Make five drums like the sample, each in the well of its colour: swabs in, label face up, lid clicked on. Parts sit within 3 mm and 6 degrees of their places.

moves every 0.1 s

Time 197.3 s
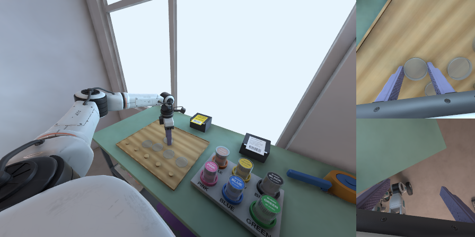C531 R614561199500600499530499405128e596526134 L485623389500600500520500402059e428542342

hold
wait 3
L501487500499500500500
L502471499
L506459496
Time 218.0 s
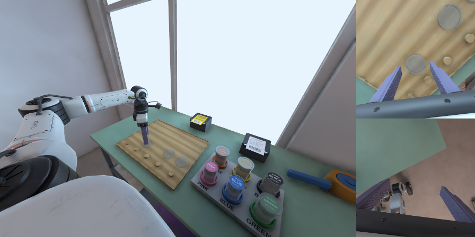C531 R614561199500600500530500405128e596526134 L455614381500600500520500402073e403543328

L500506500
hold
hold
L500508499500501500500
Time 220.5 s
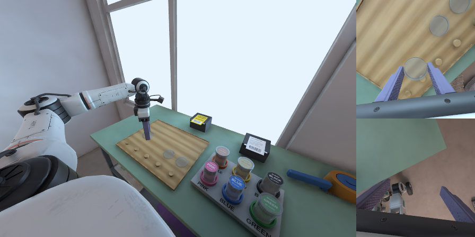C531 R614561199500600499530499405128e596526134 L461602377500600501519501402060e404543328

L539475471
L543486469e518492513
Re499499499 L545494468e520489514
L545498467e522488514
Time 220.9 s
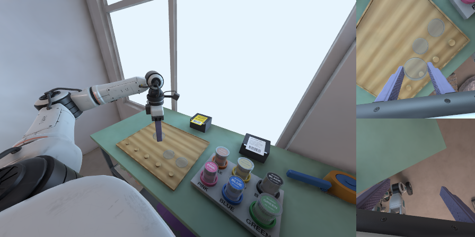C531 R614561199500600499530499405128e596526134 L479595363499600501519501402060e411540334

L545499467
L545500466
L546501467
L546501467
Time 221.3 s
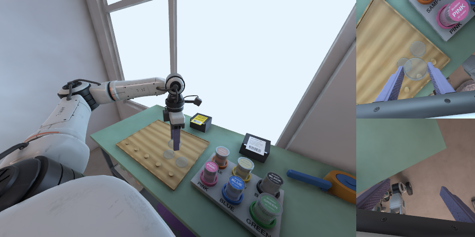C531 R614561199500600499530499405128e596526134 L499594349499600500519501402060e425535341

L545500467e540487512
L545500466e543487510
L545500466e546488507
L545500467e548490504
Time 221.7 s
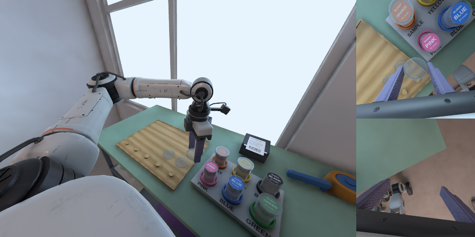C531 R614561199500600499530499405128e596526134 L518595334499600500519501402060e445529345

L546499468e549492501
L546500467e551492497
L545500467
L543500468
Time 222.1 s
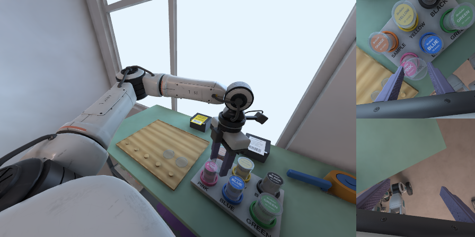C531 R614561199500600499530499405128e595526134 L538594319499600500519500402060e468525344

L537500473
L528501480
L515500489
hold
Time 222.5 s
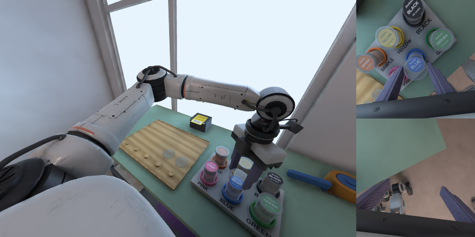C531 R614561199500600499530499405128e595526134 L550594310499600500520500402060e482525340

hold
hold
L500507501
L501514501500500499500
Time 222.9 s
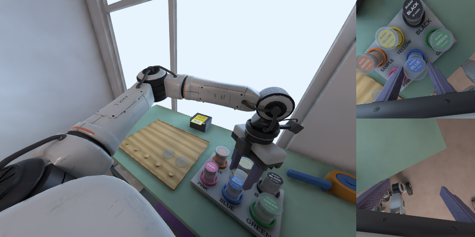C531 R614561199500600500530499405128e595526134 L550595310500600500519500402060e482525340

L500514501
L500511500
L500510500
L500509500500500500510
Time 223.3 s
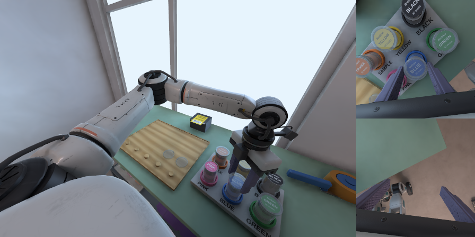C531 R614561199500600500530499405128e595526134 L551601310501600500519500402060e482528341

L500506500500500500509
hold
hold
hold
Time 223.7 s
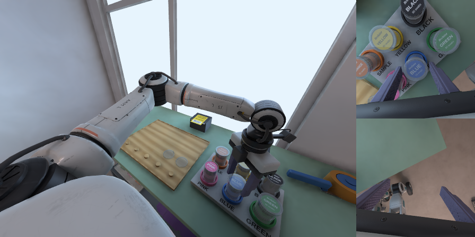C531 R614561199500600499530499405128e595526134 L550602310500600500519500402069e482529341

hold
hold
hold
L499492500
L498485500500500501473
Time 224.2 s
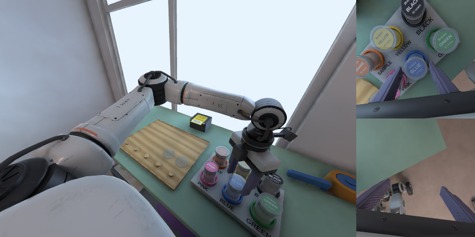C531 R614561199500600499530499405128e595526134 L550600310500600500519500402069e481528341

L499489500
hold
L500500500
hold
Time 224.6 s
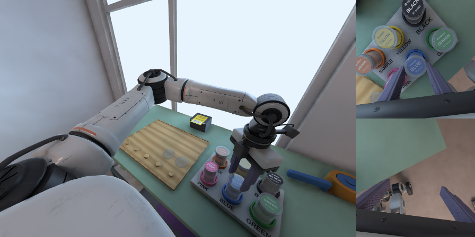C531 R614561199500600499530499405128e595526134 L550598310500600500519500402044e482527340

hold
hold
L500501500
L500503500
L500505500
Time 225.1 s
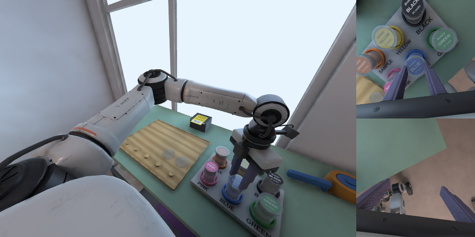C531 R614561199500600499530499405128e595526134 L550599310500600500519500402042e482527340

L500506500
L500508500
L499511500
L499513500
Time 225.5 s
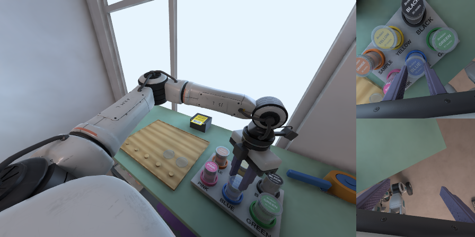C531 R614561199500600500530500405128e596526134 L550600311500600500519500402042e482528341

L499515500
L499515500
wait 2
L499505500
L498496501500500501531e497494500
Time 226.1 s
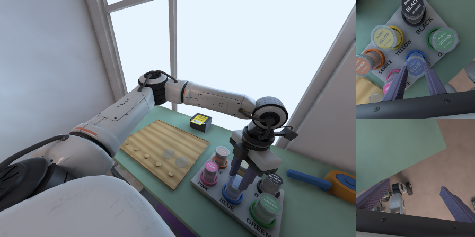C531 R614561199500600500530499405128e595526134 L550600310500600500519500402042e482528341

L492489506500501500500e490492502
L483484513500502500500e481493505
L472489523500504500500e466496509
L463495531500505500500
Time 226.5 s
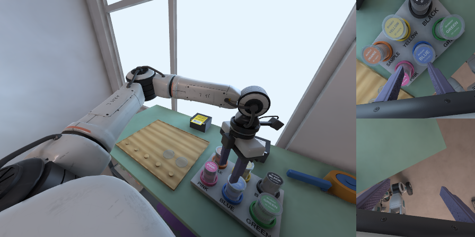C531 R614561199500600500530500405128e595526134 L541595318500600500515500401071e473525343

L458498535499505500500
L457499535500505501500
L458501535500506501500
L458504535500506501500
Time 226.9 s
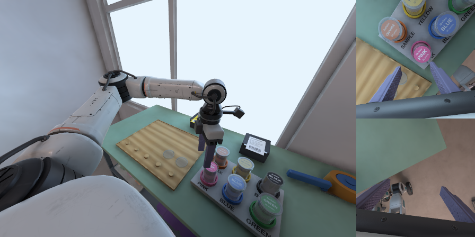C531 R614561199500600500530500405128e595526134 L522595333500600500507500400073e451529346

L458510534500506501500
L460516533500505500500
L466527528500505500500
L474537522501506501500
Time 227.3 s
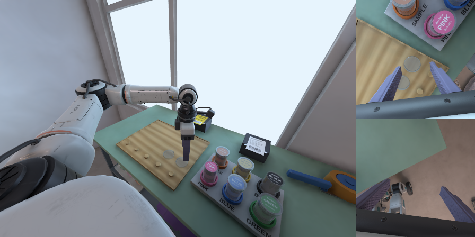C531 R614561199500600500530500405128e596526134 L506604347500600499498499400073e432535343

L485537513501505501500e489508497
L494531505500503500500
L499517502
L500506500
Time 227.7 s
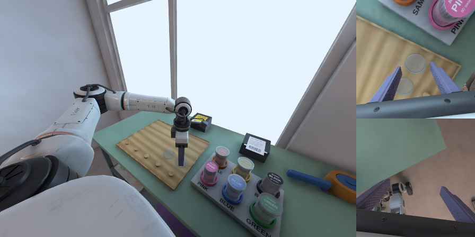C531 R614561199500600500530499405128e595526134 L504615349500600499494499400073e429539343

L501500500501500500500
hold
hold
L501508500
